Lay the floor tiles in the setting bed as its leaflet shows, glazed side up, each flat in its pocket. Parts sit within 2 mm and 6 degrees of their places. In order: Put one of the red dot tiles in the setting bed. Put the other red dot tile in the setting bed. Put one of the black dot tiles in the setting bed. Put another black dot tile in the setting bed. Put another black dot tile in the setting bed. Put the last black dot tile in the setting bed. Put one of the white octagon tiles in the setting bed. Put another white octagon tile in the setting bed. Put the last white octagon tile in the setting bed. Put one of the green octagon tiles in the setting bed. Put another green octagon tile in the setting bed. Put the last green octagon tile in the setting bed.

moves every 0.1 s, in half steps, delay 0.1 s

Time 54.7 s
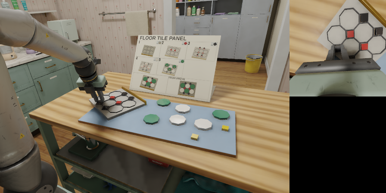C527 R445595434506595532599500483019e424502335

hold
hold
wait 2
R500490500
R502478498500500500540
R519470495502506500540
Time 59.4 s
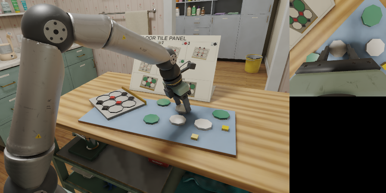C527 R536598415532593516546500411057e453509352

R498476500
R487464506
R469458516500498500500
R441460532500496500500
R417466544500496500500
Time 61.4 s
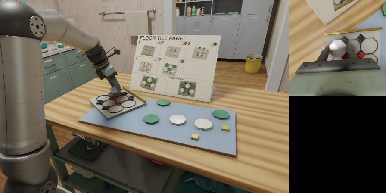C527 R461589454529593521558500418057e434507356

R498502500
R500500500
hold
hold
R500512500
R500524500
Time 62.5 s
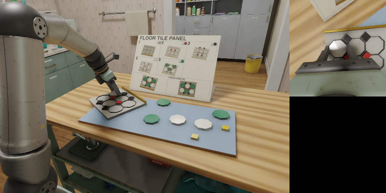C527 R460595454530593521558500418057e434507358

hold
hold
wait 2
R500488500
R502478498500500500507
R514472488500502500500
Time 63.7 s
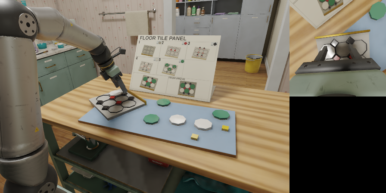C527 R471587445531593520554500416070e433505350

R575494432498510502500
R577496433500510502500
R576498435500510500500
R574500434500510500500
R577502433500510500500
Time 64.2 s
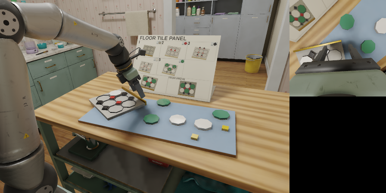C527 R492586427531594517546500411070e432503341

R577502433498512500500
R577504433498512500500
R577506433500510502500
R577510433500510502500
R572514436500510500500
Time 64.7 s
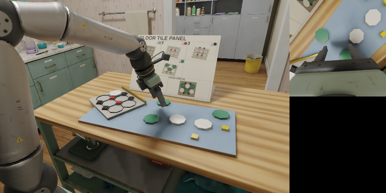C527 R514586408532594513537500407070e435503339

R563516447500508500500
R547518458498506500500
R528516476498504500500
R512512488
R504506499
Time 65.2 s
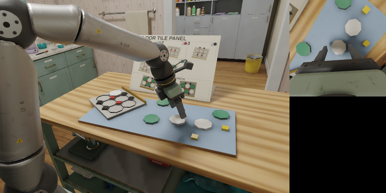C527 R528591395532594510530500405070e440504341

hold
hold
R498500500
hold
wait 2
R498516500
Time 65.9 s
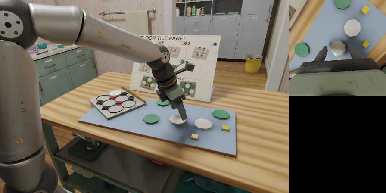C527 R529592395532594510530500405070e440504341

R496530501500502498500
R498528502
R498518500500500500500
R500512500
R500506500
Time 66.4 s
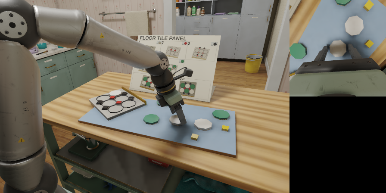C527 R528597395533594510530500404070e441504342

hold
hold
R500500500
hold
R500500500500500500467
hold
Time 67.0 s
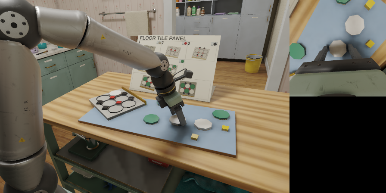C527 R528598395533594510530500404067e441505342

hold
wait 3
R500488500
R498476502
R487464506500498500500
R472460514500496500500
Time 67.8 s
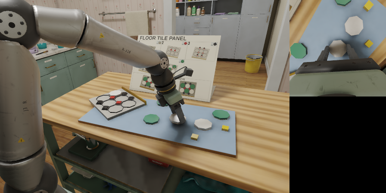C527 R528595395533594510530500404057e441504341

R445460528500494500500
R423466541500490500500
R412474548500488500500
R408482547500488502500
R406490549500488502500
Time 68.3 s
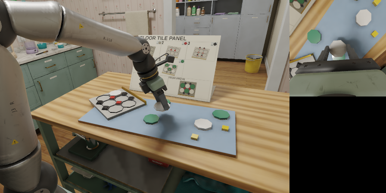C527 R512586404532594512537500407057e431503336

R406494549500488500500
R408498549500488500500
R408500549500488500500
R408502549500488502500
R406506549500488502500
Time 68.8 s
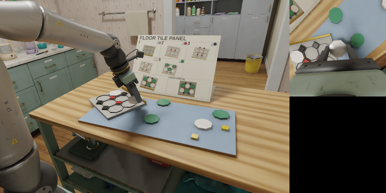C527 R486584417531594516547500412057e426502332

R408512549502488500500
R410514547502488500500
R425516539500490500500
R443520530500492500500
R467518517
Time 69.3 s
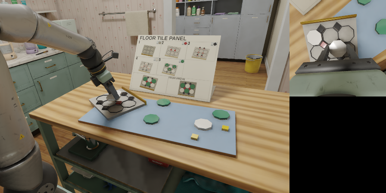C527 R462587430529594519556500417057e425502335

R485512508500498502500
R496506501
hold
hold
hold
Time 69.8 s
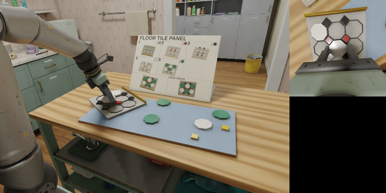C527 R457590432528594520558500418057e426503337

hold
R500512500500500498500
R500524500
R500522500
R500512498
R498506500
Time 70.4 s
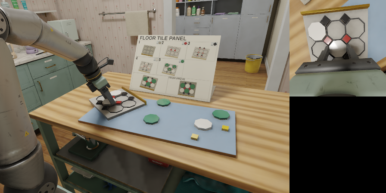C527 R457594432528594520558499419057e426503338

R500504500502500500510
R500502500500500500506
R500502500500500500500
hold
hold
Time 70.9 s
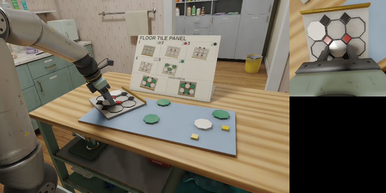C527 R457595432528594520558500419057e426503339

hold
hold
hold
R500488500
R502476498500500500507
R518470490500502500500
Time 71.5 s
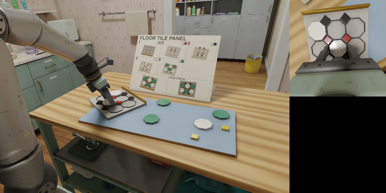C527 R457593432528594520558500419063e426503338

R539472482
R563478469500504500500
R583482460500506500500
R592486455500508500500
R592490455500508500500
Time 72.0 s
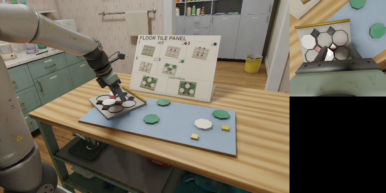C527 R473587424529594519555500416070e425502333

R592494455500508500500
R594496455500508498500
R594496455500506498500
R592498455500506500500
R592500453500508500500
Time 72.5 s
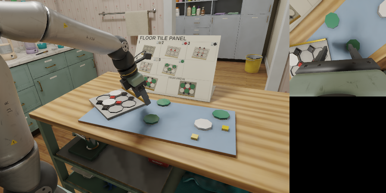C527 R498585412530594518549500413070e427502333

R592502453498508498500
R592502453498508498500
R594504455500508500500
R594506455500508500500
R594508453500506500500
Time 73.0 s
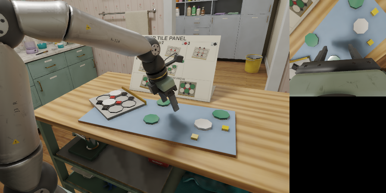C527 R524586399531594515543500409070e435503338

R592510453500506498500
R588512454500508498500
R574516465
R557516472500504500500
R533514485e526508502
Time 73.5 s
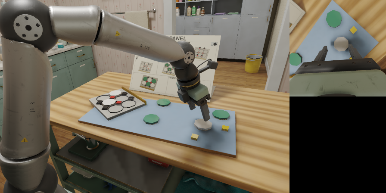C527 R547590388532594513538500407070e448506344

R515512492500502498500
R507506497
hold
hold
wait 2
R498516502500498500500
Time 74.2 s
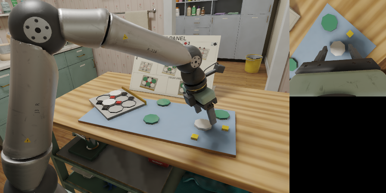C527 R550592386533594513536500407070e452507345

R496530501
R498528502500498500500
R498518500
R500510500
R500506500
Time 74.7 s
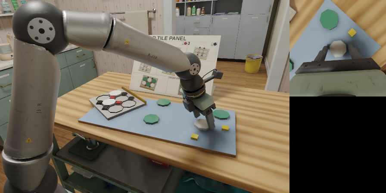C527 R550597386533594513538500407070e453508345

hold
hold
hold
R500500500500500500467
hold
hold
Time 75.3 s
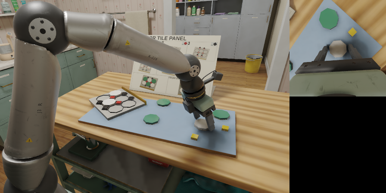C527 R550598387533594513538500407064e454508345

hold
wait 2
R500488500
R498476502
R487464506500498500500
R473458516
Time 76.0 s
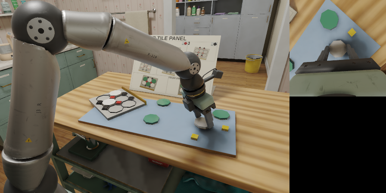C527 R549595387533594513538500407057e453508345

R447460533500496500500
R422466547500492500500
R411474554500490500500
R409484555500492502500
R409490555500492502500
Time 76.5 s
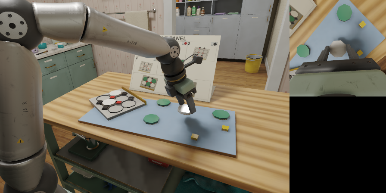C527 R533586396532593515543500410057e441504341

R407492555500490500500
R407496555500490500500
R407502555500492502500
R409504555500492502500
R409506555500490500500
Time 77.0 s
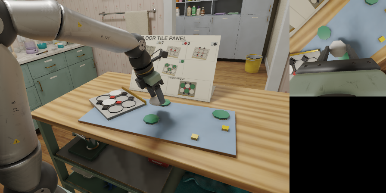C527 R508584411531594517550500413057e432503337

R409510555500490500500
R411514554500492500500
R426518546500494500500
R444520534500494502500
R467518519
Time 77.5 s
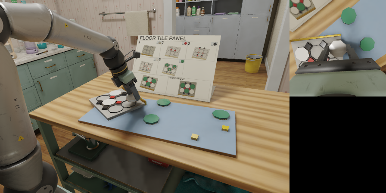C527 R484587425530594519556499417057e429503337

R485512508502498500500
R495506503
hold
R500500500
hold
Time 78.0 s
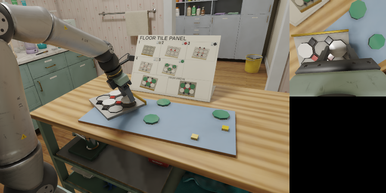C527 R479590428529594521558500419057e429503339

hold
R500512500
R500522500
R500520500
R500512498
R502508500
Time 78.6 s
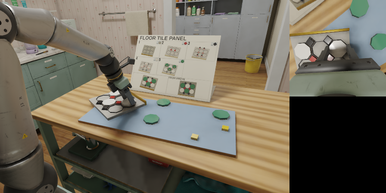C527 R479594428529594520558500419057e430503340

R502504500500500498510
R500502500500500498506
hold
hold
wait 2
R500488500
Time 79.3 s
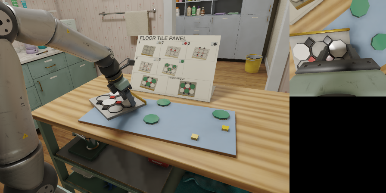C527 R479595428529593521558500419063e430503340

R500476498500500500507
R507468491500502502500
R519466479500504502500
R536470459500506500500
R549476441500508502500
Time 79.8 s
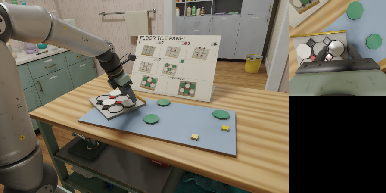C527 R481589426529594520557500418070e428503337

R557486432498510502500
R557496430498510502500
R557506430498510502500
R556514434500510502500
R546522446500508502500
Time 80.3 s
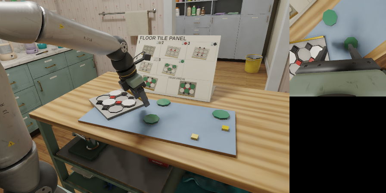C527 R496586408529594517550500413070e426502331

R532524460
R517520478498502500500
R507514491
R502508498
hold
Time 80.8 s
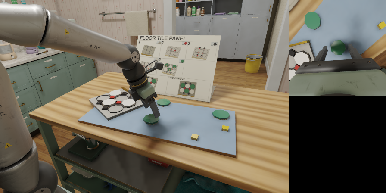C527 R504591399529595515546500411070e427502331

hold
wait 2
R500514502500502500500
R500528502500504500500
R500528502
R498520500
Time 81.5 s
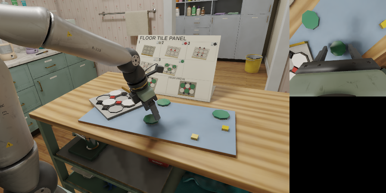C527 R504594399529595514545500411070e428502332

R500512500
R500506500
hold
hold
R500500500500500500467
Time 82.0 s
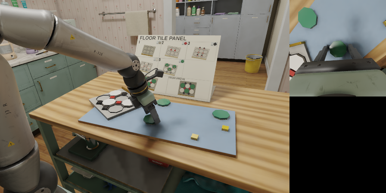C527 R504597399529595514544500410070e429502333

hold
hold
hold
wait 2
R500488500
R498476500
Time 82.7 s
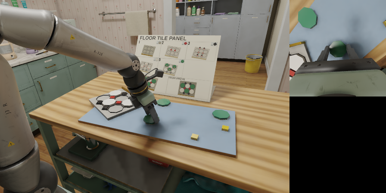C527 R504597399529595514544500410057e429502333

R491462505
R480454513500498500500
R454454525500494500500
R430460538500492500500
R414474546500490500500
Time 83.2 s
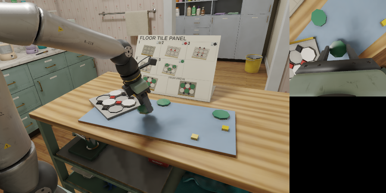C527 R496586403529594515547500412057e425502329

R410488549500488500500
R408502549500488500500
R412512548500488502500
R427520540500490502500
R447526529500494500500
